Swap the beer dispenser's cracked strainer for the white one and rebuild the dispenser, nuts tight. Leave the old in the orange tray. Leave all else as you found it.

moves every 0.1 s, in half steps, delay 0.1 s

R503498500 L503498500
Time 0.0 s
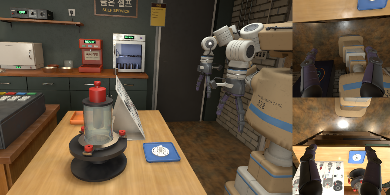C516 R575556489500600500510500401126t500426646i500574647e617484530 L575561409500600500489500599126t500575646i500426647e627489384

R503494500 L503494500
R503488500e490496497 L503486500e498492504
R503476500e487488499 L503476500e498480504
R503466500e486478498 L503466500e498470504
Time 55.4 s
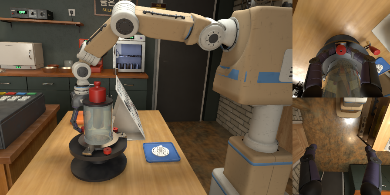C516 R647501533500600500401500487126t500426646i500574647e687434495 L439586435500600500564499577028t500522646i500478647e483481419

Lt500494500i500506500
Lt500499499i500502499
Lt500486494i500522491
Lt500473486i500540477
Lt500464478i500549464
Li500548465
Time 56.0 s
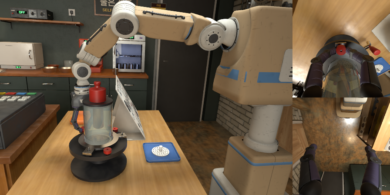C516 R647501533500600500401500487126t500426646i500574647e687434495 L439586435501600500564499577020t500518646i500482646e483481419

L503494498498490501500i500548465
L503494498498474501500t500465479
L502494496500452500500
L502492496500432500500
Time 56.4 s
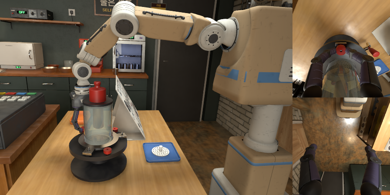C516 R647501533500600500401500487126t500426646i500574647e687434495 L439586435500600499557500582019t500517645i500482646e483481419

L502492496500418500500
L502494496500414503500
L502494496500434503500
L504492495500466500500
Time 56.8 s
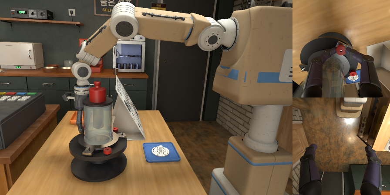C516 R647501533500600500401500487126t500426646i500574647e687434495 L439586435500600500505500600019t500517645i500482646e483482418

hold
hold
hold
Lt500481492i500528487
Lt500499500i500501500
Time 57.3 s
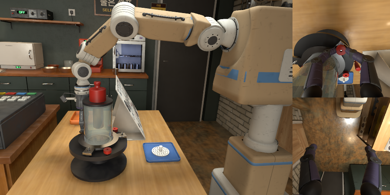C516 R647501533500600500401500487126t500426646i500574647e687434495 L439586435501600500489500599019t500518645i500482646e483482418

Lt500502500i500498500
Lt500503500i500496500
L503496498t500502499
hold
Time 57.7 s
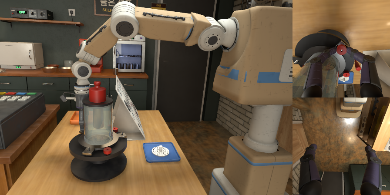C516 R647501533500600500401500487126t500426646i500574647e687434495 L439585434500600500490500599026t500522646i500479646e483482418

L504498499500500500500
hold
L505496497500520500500
L508494494499556496500t500499500i500499500
L511494492499584491500t500500501
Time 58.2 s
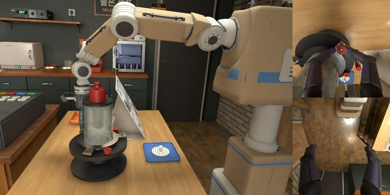C516 R647501533500600500401500487126t500426646i500574647e687434495 L439586434500600499495501600028t500523645i500478647e483482418

L513496491499592491500
L505494482498570494500
L491494470500534497500
L482496474503510505500t500501500
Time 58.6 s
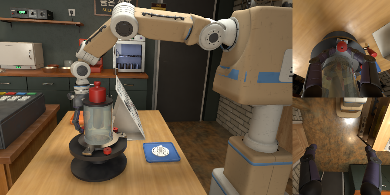C516 R647501533500600500401500487126t500426646i500574647e687434495 L440585433505600496551501586029t500523646i500477647e482482420

L475496488508502514500t500497499
L467496501511498519500t500492498
L458498503512496521500t500488497
L480498514t500484497
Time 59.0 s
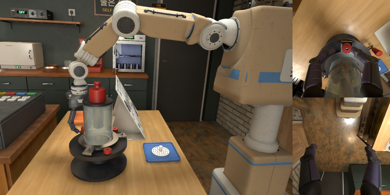C516 R647501533500600500401500487126t500426646i500574647e687434495 L437585432499600502556499583041t500535648i500477647e483481418

L531496541498498501500t500482496e500500497
L558494545493498493500t500487497e500502503
L554492518491500487500t500496499
L545496495488500479500t500505501
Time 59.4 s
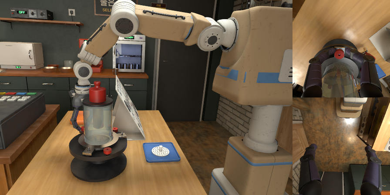C516 R646501532500600500401500487126t500426646i500574647e687434494 L438585438496600502555500584026t500517644i500474647e483480417

L543498495486500476500t500507502i500510498
L518498480490498482500i500513498
L476500451502498499500t500503501i500514497
L450498447509500513500i500510497
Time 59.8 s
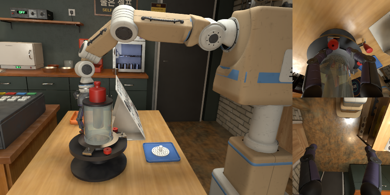C516 R647501533500600500401500487126t500426646i500574647e687434495 L445585436509599493555501584034t500522646i500472647e482485421

L460494474513500518500i500501500
L464494498512498521500i500497501
L456496504512498521500t500490498
L479498515506498515500t500486497
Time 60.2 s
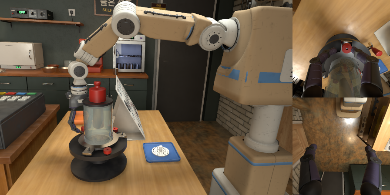C516 R648501532500600500401500487126t500426646i500574647e687434494 L437585432499600502555499583039t500535648i500479646e483482418

L531498541500498503500t500484497
L559494546494498492500t500488497i500499500
L553492519490500485500t500498500
L544496496488500479500t500504501
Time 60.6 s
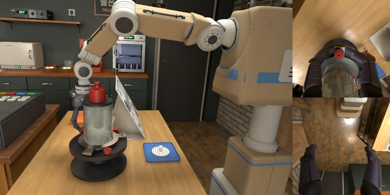C516 R646501532500600500401500487126t500426646i500574647e687434494 L438585438496600502554500584029t500519645i500474647e483480417

L543498492486500476500i500510498
L521500478t500504501i500514498
L474500450502498499500i500515497
L449496445509500513500
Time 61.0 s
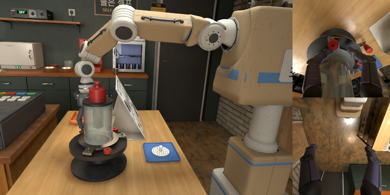C516 R647501533500600500401500487126t500426646i500574647e687434495 L445585436509599494555501584034t500523646i500472647e482484421

L454496473513500518500i500501500
L464494501512500521500i500497501
L459496504510498522500t500489498i500496501
L481498515t500485497
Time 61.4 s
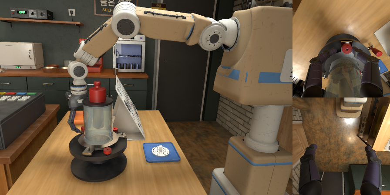C516 R648501533500600500401500487126t500426646i500574647e687434494 L436585432499600502555499583039t500535648i500479646e483482418

L531498541498498501500t500484497
L559494546494500492500t500488497
L554492518492500486500t500498500
L543496495489500481500t500504501
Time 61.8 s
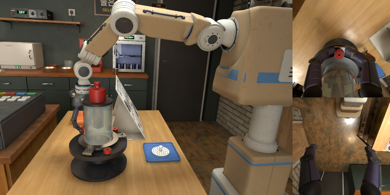C516 R646501532500600500401500487126t500426646i500574647e687434494 L438585438496600502554501584029t500519645i500474647e483480418

L541498493486500476500t500506501i500510498
L519500479t500504501i500513498
L476500451502500499500i500514497
L450496447509500513500i500509498
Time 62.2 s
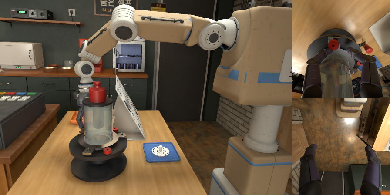C516 R647501533500600500401500487126t500426646i500574647e687434495 L445585436509599494555500584035t500523646i500472647e482484421

L457496474513500518500i500501500
L464496498512500521500i500497501
L456498504510498522500t500490498
L461498500509498516500t500485497
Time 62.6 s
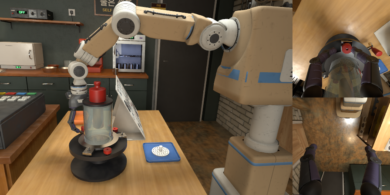C516 R648501533500600500401500487126t500426646i500574647e687434494 L437585431499600502555499583040t500535648i500479646e483481418

L481498494504498509500t500484497
Lt500487497
hold
Lt500502500
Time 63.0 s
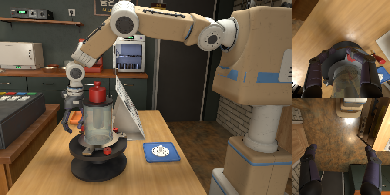C516 R646501532500600500401500487126t500426646i500574647e687434494 L431585431492600505554500584026t500520645i500477646e483481417

L503496500t500506502
L506498505t500506502
L536500534498500494500t500505501e498510504
L565502557495500489500t500505501
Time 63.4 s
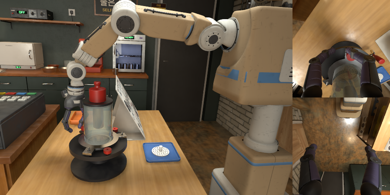C516 R647501533500600500401500487126t500426646i500574647e687434495 L431585432491599505554500584028t500521645i500477646e483480417

L565500540491502484500t500505501
L544496503489502484500t500501500
L543500492487500478500t500499500i500509498
L538500488487500478500i500515498
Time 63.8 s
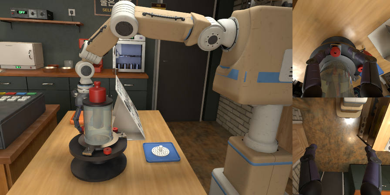C516 R647501533500600500401500487126t500426646i500574647e687434495 L441585438500600499555501584044t500526646i500465648e483482418

L500500466495500489500t500499500i500517497
L458498444506500505500i500516497
L450496460511500516500i500508498
L466494490514500520500i500499500
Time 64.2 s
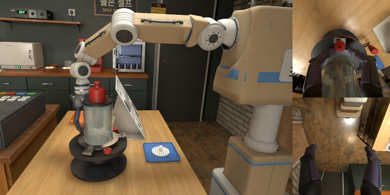C516 R647501533500600500401500487126t500426646i500574647e687434495 L440586432507600495555500584029t500524646i500479646e482486421

L462494502512498521500t500492499i500495501
L465496505510498518500t500489498
L505496528503498508500t500487498
L551496552496500498500t500489497
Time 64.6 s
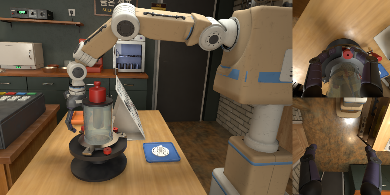C516 R647501533500600500401500487126t500426646i500574647e687434495 L433586433495600504555499584036t500530647i500478646e483483418

L561494538492500489500t500495499
L545494505489500484500t500502500
L544498489487500478500t500504501i500508499
L538498488487500478500i500515498
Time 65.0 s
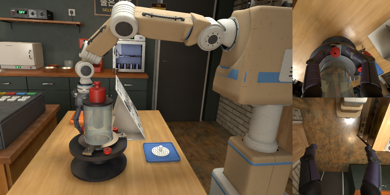C516 R647501533500600500401500487126t500426646i500574647e687434495 L441585439501600499555501584039t500520645i500465648e483482419

L500500466496500491500i500517497
L460500443507498507500i500517496
L451496458511500516500i500508498
L463494489514500520500i500499500
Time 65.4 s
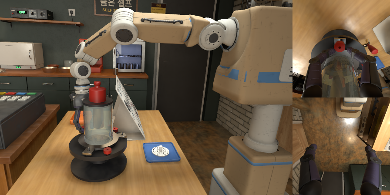C516 R647501533500600500401500487126t500426646i500574647e687434495 L440586432507600495554500584028t500524646i500479646e482486421

L462496502512500521500t500493499i500495502
L466498504510498518500t500489498
L507496527503498508500t500487498i500497501
L553496551495500496500t500489497
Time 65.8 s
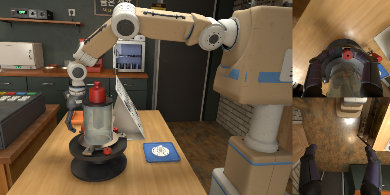C516 R647501533500600500401500487126t500426646i500574647e687434495 L433586433495600504555499584036t500530647i500478647e483482418

L559494535492500489500t500496499
L545494505490500482500t500502501
L542498490487500478500t500504501i500509498
L540500491486500476500i500515497
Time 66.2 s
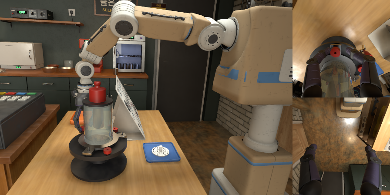C516 R647501533500600500401500487126t500426646i500574647e687434495 L441585438501600499555500584039t500521645i500465649e483482419

L520500476491500484500i500517497
L494498460498504494500i500516496
L483496468504530499500
L488498489508556504500i500499500
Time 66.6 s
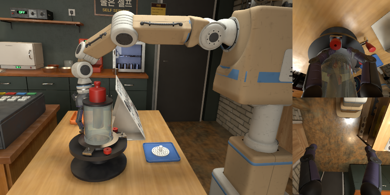C516 R647501533500600500401500487126t500426646i500574647e687434495 L444585434512599492556500583028t500524646i500479646e482489423

L491496501511570509500i500495502
L493492505511574509500
L495492506512576506500
L493494507512576506500
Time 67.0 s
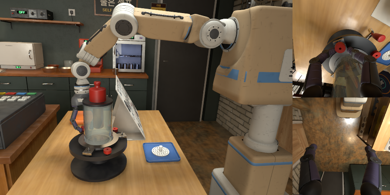C516 R647501532500600500401500487126t500426646i500574647e687434495 L440585434504600495587499548029t500524646i500478646e482480423

L498496504511548505500
L503496500506518501500
hold
hold
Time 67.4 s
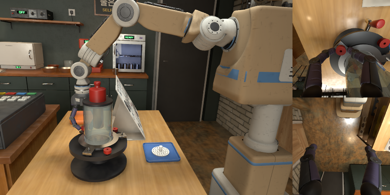C516 R647501533500600500401500487126t500426646i500574647e687434495 L439585435501600499599499514030t500524646i500477647e483474430

Lt500496500i500505500
hold
Lt500496500i500505500
Lt500496500i500500499
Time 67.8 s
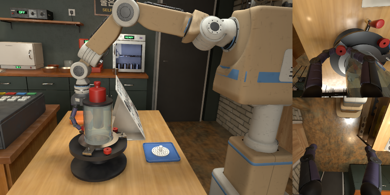C516 R647501533500600500401500487126t500426646i500574647e687434495 L439585435501600500599499514025t500521646i500479647e483474430

Lt500497499i500505498
Lt500492497i500514495
Lt500487495i500523492
Lt500486495i500523491
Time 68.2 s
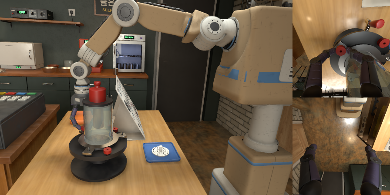C516 R647501533500600500401500487126t500426646i500574647e687434495 L439585435501600500599499514023t500519646i500480646e483474430

Lt500486494
L502492496501500502500i500522491
L504488495502494503500e501494509
L502488496500462503500e502494513
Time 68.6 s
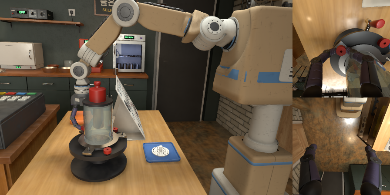C516 R647501533500600500401500487126t500426646i500574647e687434495 L439585435500600500599500514021t500519645i500482646e483474430

L502492496498426501500e501500504
L502494496500406500500
L503496498500400500500
L503496498500400500500
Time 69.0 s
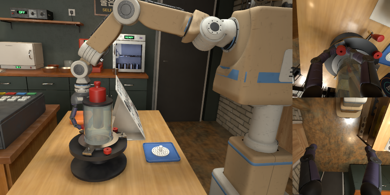C516 R647501533500600500401500487126t500426646i500574647e687434494 L439584435499600500583501556021t500519645i500482646e483473430

L503496498500400500500
L503496498498404501500
L503496498498406501500
L503496498500440500500
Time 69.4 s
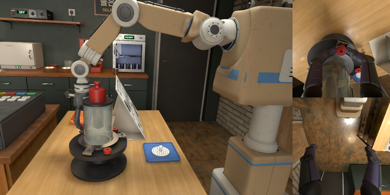C516 R647501533500600500401500487126t500426646i500574647e687434494 L439584435500600499523501597021t500519645i500482646e483474427

L502496496500476500500
hold
hold
L503484498
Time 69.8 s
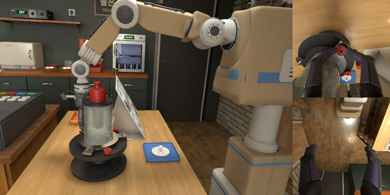C516 R647501533500600500401500487126t500426646i500574647e687434494 L439584435500600499495501600021t500519645i500482646e483475425

L503474493
L495474482
L486482466
L482492454
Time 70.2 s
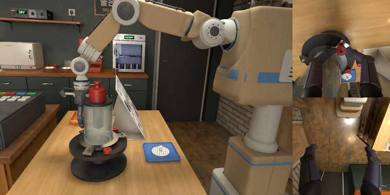C516 R647501533500600500401500487126t500426646i500574647e687434494 L438581433500600499496501600021t500519645i500482646e484472425

L484500450501502502500
L487508450
L493514456
L499528474
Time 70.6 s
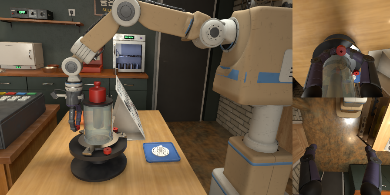C516 R647501533500600500401500487126t500426646i500574647e687434494 L434581423500600499497500600021t500519645i500482646e483475422

L502538489
L502530496500500500500
L503518498
L503506498
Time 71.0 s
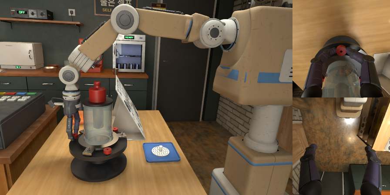C516 R647501533500600500401500487126t500426646i500574647e687434495 L433588420500600500497500600021t500519645i500482646e482482421

hold
hold
hold
Lt500489496i500516494
Lt500496499i500506499
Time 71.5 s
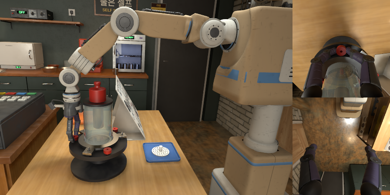C516 R647501533500600500401500487126t500426646i500574647e687434495 L433589420500600500497500600021t500519645i500482646e482483421

Lt500501500i500499500
Lt500503500i500497500
Lt500505500i500496500
Lt500507500i500493500
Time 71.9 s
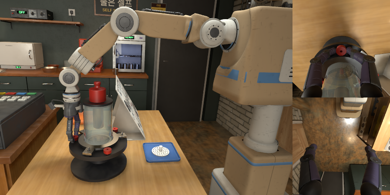C516 R647501533500600500401500487126t500426646i500574647e687434495 L433589420500600500497500600026t500522646i500479647e482483421

hold
Lt500503500i500496500
L503492498
L503474498
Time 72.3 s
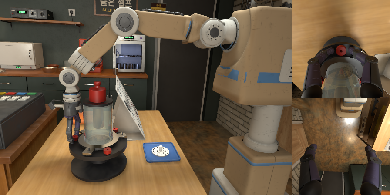C516 R647501533500600500401500487126t500426646i500574647e687434495 L433589420500600500497500600038t500528646i500473647e482483421

L503456498
L501448494501496502500
L501452487502490499500
L499462467502474499500
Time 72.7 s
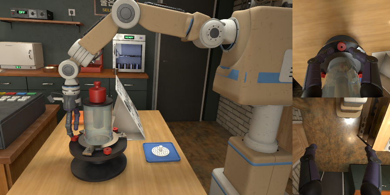C516 R647501533500600500401500487126t500426646i500574647e687434495 L433581420499600500495500600038t500528646i500473647e483476421

L499476442500456500500
L506478415500436500500
L524478398500422500500
L547478396500418500500
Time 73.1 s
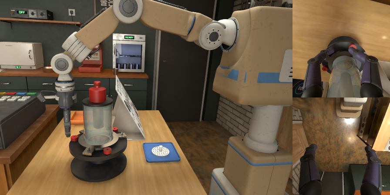C516 R647501533500600500401500487126t500426646i500574647e687434495 L433576406499600500459500591038t500528646i500473647e485473415

L563478405500422500500
L563482429500438500500
L551488457499460498500
L529494479499480498500
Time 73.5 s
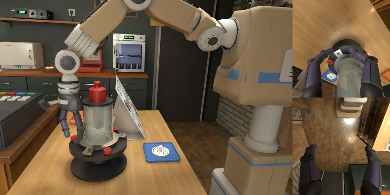C516 R647501532500600500401500487126t500426646i500574647e687434495 L445573389499600500419499559038t500528646i500473647e490466404

L510496493
hold
L502496499500500500500
hold
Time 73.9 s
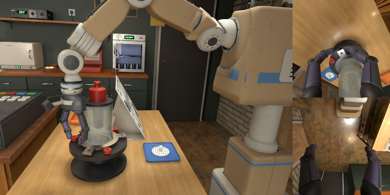C516 R647501533500600500401500487126t500426646i500574647e687434495 L447573387500600500416500555038t500528646i500473647e492464402

L503496498 B503498502
B509495507
B515491512
B521488517
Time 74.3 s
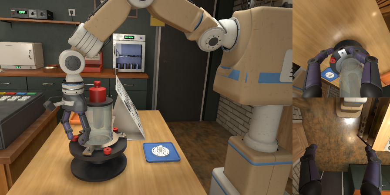C516 R646500535500600500401500486126t500426646i500574647e687434497 L449573387500600500416500554038t500528646i500473647e493464402

B527485522
B533482527
B538479531
B542477534
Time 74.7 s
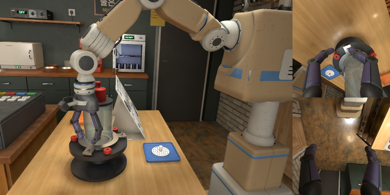C516 R644501550500600500402500479126t500426646i500574647e687434513 L457573388499600500412500547038t500528646i500473647e500464406

B546475537
B548473539
B550472540
B552472542
